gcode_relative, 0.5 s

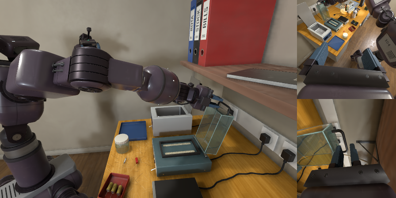R 649 -787 1077, 68 -66 -32, 22 -23 95, 21. L 554 38 1308, -27 -87 -42, -95 31 -4, 94. Camera 51 -942 1320, 68 63 -37, 66 -75 -5

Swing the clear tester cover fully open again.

T1 G91 G1 X-67.2 Y65.5 Z23.8 A5.7 B6.2 C0.3 S61.0
